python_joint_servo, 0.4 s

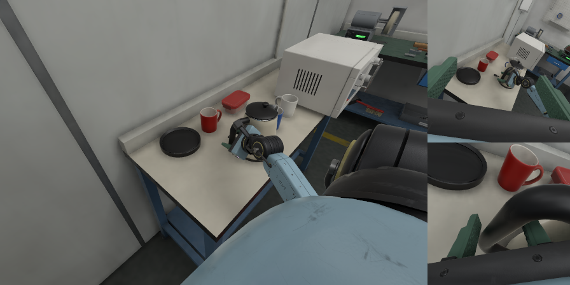R joints -11 17 31 105 -147 42 -50, 426 -529 102, 85 -24 -47, 5 -85 52, 52. L joints 41 32 -17 136 -101 61 11, 375 49 490, 34 -93 -11, -92 -36 17, 110. Torso joints 388. Camera 78 -61 606, 50 -55 -67, -74 -68 0
right.servo_j([-0.200, 0.289, 0.548, 1.831, -2.571, 0.728, -0.868])
right.gripper.move(0.052)
left.servo_j([0.709, 0.563, -0.299, 2.377, -1.765, 1.059, 0.199])
left.gripper.move(0.110)
torso.move(0.388)

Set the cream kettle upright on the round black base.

right.servo_j([-0.199, 0.287, 0.548, 1.834, -2.574, 0.731, -0.867])
right.gripper.move(0.037)
